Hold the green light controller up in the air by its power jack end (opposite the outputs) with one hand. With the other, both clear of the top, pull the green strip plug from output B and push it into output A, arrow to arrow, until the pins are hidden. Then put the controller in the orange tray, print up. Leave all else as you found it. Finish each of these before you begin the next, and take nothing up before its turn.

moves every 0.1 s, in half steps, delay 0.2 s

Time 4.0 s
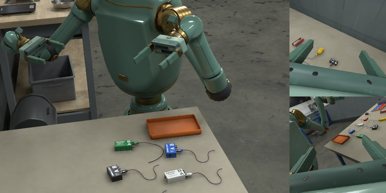C527 R406674684586507450449517416110e381706771 L497651597432528432432512572110e561701649

hold
L500498500
L498496498500498502500
L497494494501496506500e500498498
R502498502 L495490489501494510500e504496499
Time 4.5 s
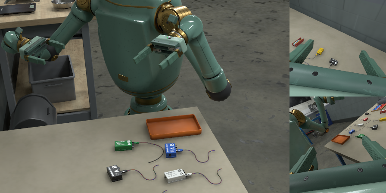C527 R405674684586507449449517416110e381706771 L497650597433528432432511572110e561701649

L492486485501492512500e504494497
L490482481500490516500e503492494
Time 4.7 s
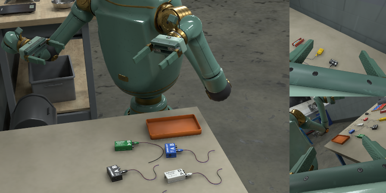C527 R406674684586507450449517416110e381706771 L497650596433527431430509571110e562700648

L489476476500488520500e505490495
R500500500 L485472474497486524500e505490493
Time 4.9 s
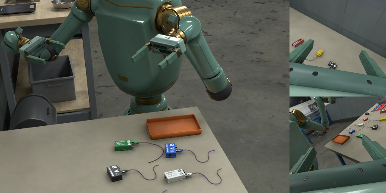C527 R406674684586507450449517416110e381706771 L496648594434524429428506569110e562699648

L483468474495486526500e505488493
L479464475492488529500e505488493
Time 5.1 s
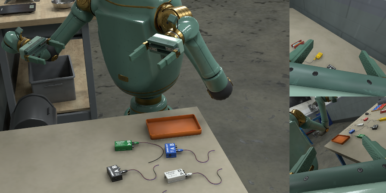C527 R406674684586507449449517416110e381706771 L494646591436518425424500565110e563698647

L477460477490492531500e505486491
L474456481486494531500e507486491
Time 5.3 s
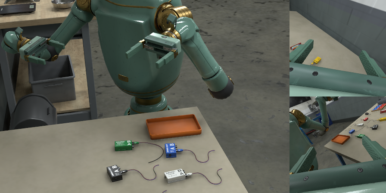C527 R406674684586507450449517416110e381706771 L492642588438511422421493561110e563696646

L469454488482498532500e507484491
L464452498478502532500e509484493
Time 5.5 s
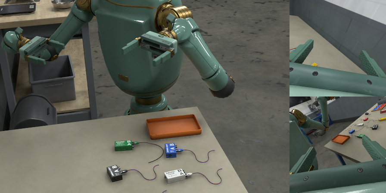C527 R406674684586507450449517416110e381706771 L489638585440501420421486559110e564694644

L459456505474508529500e509482493
L454460516473514525500e509480491
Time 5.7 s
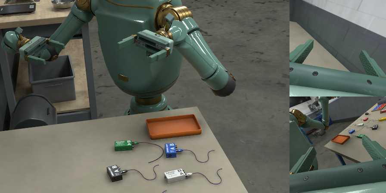C527 R406674684586507450449517416110e381706771 L486633584441488420422482560110e565692643

L450466528471522521500e509482493
L447476538470528516500e509482493
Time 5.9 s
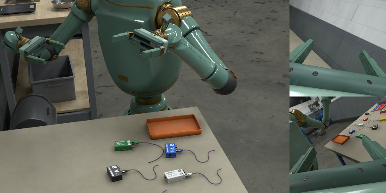C527 R406674684586507450449517416110e381706771 L481628585440475424426480565110e566690642

L442490547471532510500e509482493
L439506553474536501500e509482493
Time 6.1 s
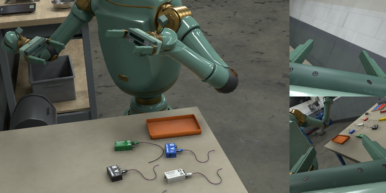C527 R406674684586507450449517416110e381706771 L475625588436463433434482573110e567688641

L437524557475540493500e509482495
L438546559480542483500e509482495
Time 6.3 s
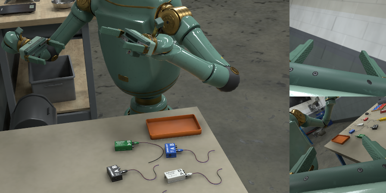C527 R406674684586507450449517416110e381706771 L469625593430455445443489582110e568686640

L439568557485542474500e509482495
L443590553490540467500
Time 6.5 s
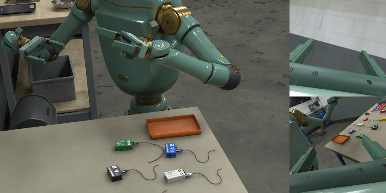C527 R406674684586507450449517416110e381706771 L462628599421454460456498590110e568684640

L452610549493538459500e508482497
L465626540498534451500e508482497
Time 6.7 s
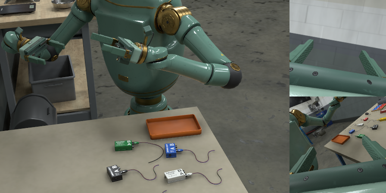C527 R406674684586507450449517416110e381706771 L455636605411461475470507595110e569682639

L478640530503528444500e509482495
L491646521505520440500e509482495
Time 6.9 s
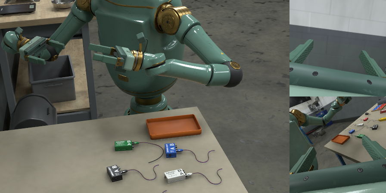C527 R406674684586507449449517416110e381706771 L450649610404475488485512598110e570681639

L507646511507514440500e509480495
L522642503509508441500e507480495
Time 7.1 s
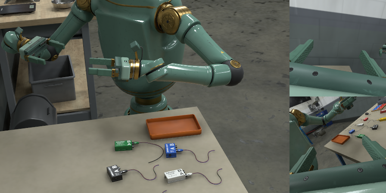C527 R406674684586507450449517416110e381706771 L448665613400497497496513599110e570680639

L535634494509502443500e506482497
L544622487507496444500e506482497
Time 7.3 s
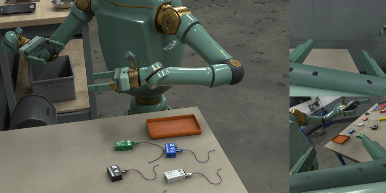C527 R406674684586507450449517416110e381706771 L450681614402518501503510599110e571678638

L548610486506494448500e504486497
L550596484506492454500e502488496
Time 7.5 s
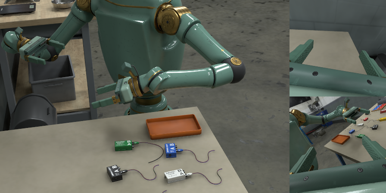C527 R406674684586507449449517416110e381706771 L454695612408538502504506600110e572677638

L550580484505490460500e502490498
L548564484504490466500e502492498
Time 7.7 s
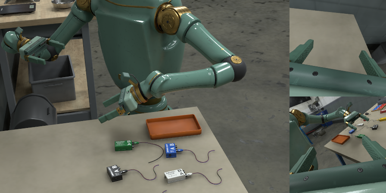C527 R406674684586507450449517416110e381706771 L459706611416554501502502600110e572675638

L542550485503490472500e502494498
L531536490501492478500
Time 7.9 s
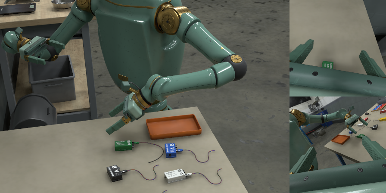C527 R406674684586507450449517416110e381706771 L466716608426567498498500600110e573675638

L521524493500494486500
L513510496501498492500
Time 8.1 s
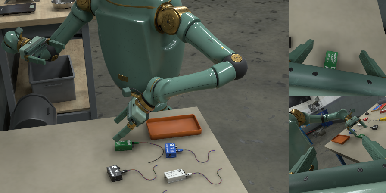C527 R406674684586507450449517416110e381706771 L469720607431572497495500600110e573674638

hold
L500500500
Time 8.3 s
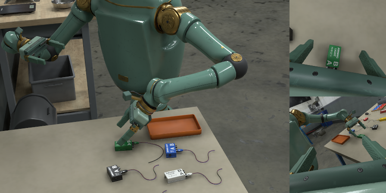C527 R406674684586507450449517416110e381706771 L471722606434575495493500600110e573674638

hold
L500498502
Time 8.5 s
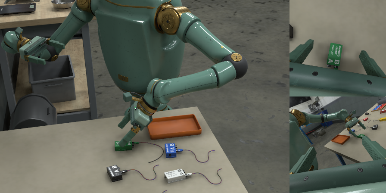C527 R406674684586507450449517416110e381706771 L471722606435576496493500600110e573674638

L500498502498500500491
L500502500
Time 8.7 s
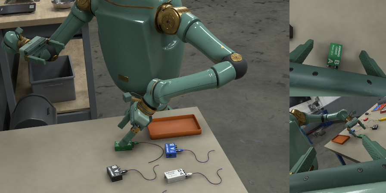C527 R406674684586507450449517416110e381706771 L471722606435576496493500600110e573674638

L500508500500498500469
L498512500
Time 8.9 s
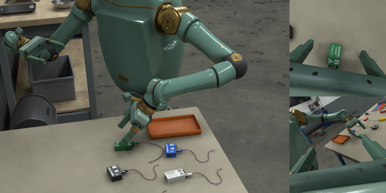C527 R406674684586507450449517416110e381706771 L471722606435576495493500600101e573674638

L496516500500500500480
L496518500
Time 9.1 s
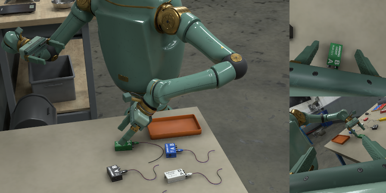C527 R406674684586507450449517416110e381706771 L471723606435576495492500600079e572675638

L494522501500500500493
L490526501
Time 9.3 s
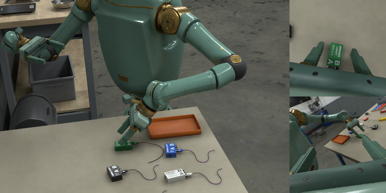C527 R406674684586507450449517416110e381706771 L470725606435576495493500600059e572676638

L488528499
L490522501
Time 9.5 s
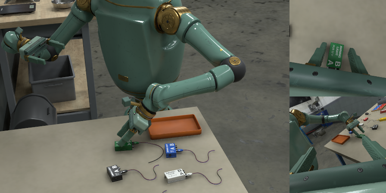C527 R406674684586507450449517416110e381706771 L469728606435576495493500600052e570679638

L494514499
hold
